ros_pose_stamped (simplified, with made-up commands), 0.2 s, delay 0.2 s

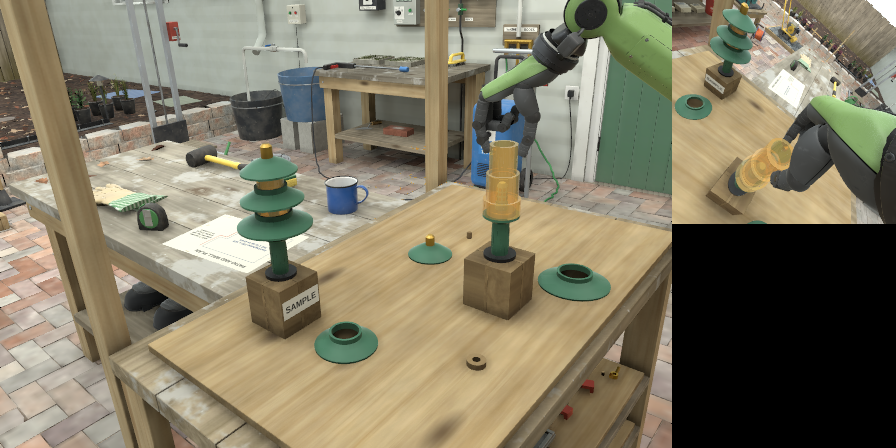R 683 -477 288, 0 0 -100, 79 -61 0, 25, tips 12 19 124, 14 72 125, 6 45 75, -10 40 67. Base. Camera 946 357 546, 0 -92 -40, -100 3 -7
pose: {position: {x: 0.6832, y: -0.4775, z: 0.2878}, orientation: {x: -0.898, y: -0.439, z: -0.001, w: 0.001}}
gripper: {position: 0.0249}
thumb: {thumb_x: 0.0116, thumb_y: 0.0185, thumb_z: 0.1239}
index: {index_x: 0.0144, index_y: 0.0723, index_z: 0.1249}
middle: {middle_x: 0.0063, middle_y: 0.0445, middle_z: 0.0749}
ring: {ring_x: -0.0099, ring_y: 0.0403, ring_z: 0.0667}
base: {forward: 0.0000, left: 0.0000, turn_left: 0.000}

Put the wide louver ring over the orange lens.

pose: {position: {x: 0.6819, y: -0.4760, z: 0.2866}, orientation: {x: -0.900, y: -0.436, z: 0.001, w: 0.001}}
gripper: {position: 0.0282}
thumb: {thumb_x: 0.0161, thumb_y: 0.0170, thumb_z: 0.1238}
index: {index_x: 0.0145, index_y: 0.0760, index_z: 0.1249}
middle: {middle_x: 0.0063, middle_y: 0.0445, middle_z: 0.0741}
ring: {ring_x: -0.0099, ring_y: 0.0403, ring_z: 0.0668}
base: {forward: 0.0001, left: 0.0000, turn_left: 0.001}
